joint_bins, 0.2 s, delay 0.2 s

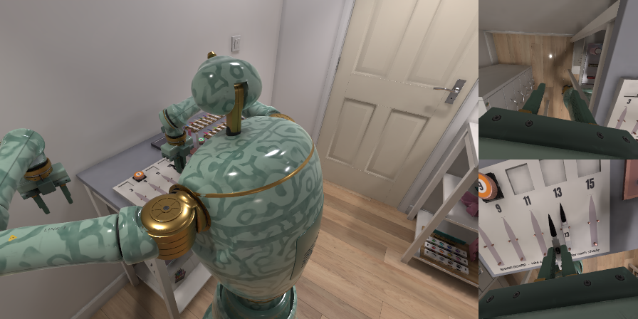R joints 114 22 -91 120 133 -106 132, 393 -42 67, -1 -1 -100, -1 -100 1, 12. L joints 108 55 -85 96 134 -121 72, 547 313 81, 0 0 -100, -19 -98 0, 50. Torso joints 207. Base. Camera -169 420 625, 44 -68 -59, -82 -57 3

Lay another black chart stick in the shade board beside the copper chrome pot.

124 106 127 105 124 129 127 0 128 128 128 128 128 128 128 115 128 128 128 128
